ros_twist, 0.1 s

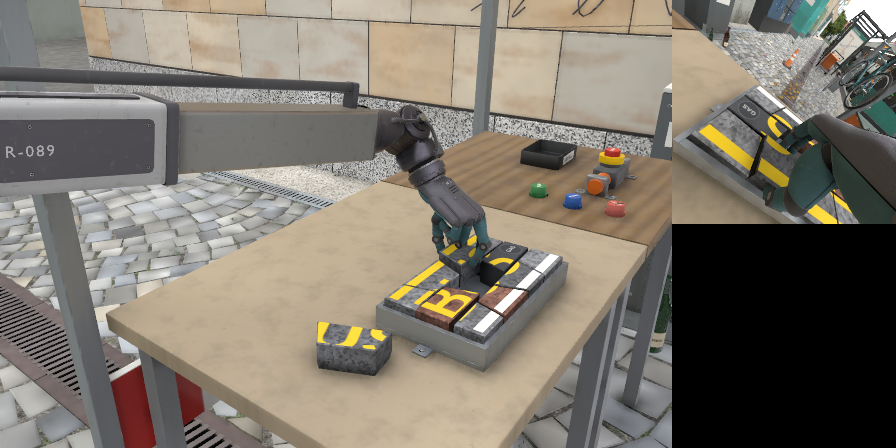R 796 -346 67, 0 1 -100, -14 -99 -1, 51, tips 15 14 122, 23 79 123, 6 79 123, -8 28 64, -17 31 56. Base. Camera -90 -652 533, 77 48 -41, 52 -85 -2

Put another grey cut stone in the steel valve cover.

twist: {linear: {x: -0.002, y: 0.003, z: -0.023}, angular: {x: 0.00, y: 0.00, z: 0.00}}
gripper: {position: 0.036}
thumb: {thumb_x: 0.000, thumb_y: 0.000, thumb_z: 0.000}
index: {index_x: 0.000, index_y: 0.000, index_z: 0.000}
middle: {middle_x: 0.000, middle_y: 0.000, middle_z: 0.000}
ring: {ring_x: 0.000, ring_y: 0.000, ring_z: 0.000}
little: {little_x: 0.000, little_y: 0.000, little_z: 0.000}
cmd_vel: {linear: {x: 0.000, y: 0.000}, angular: {z: 0.00}}
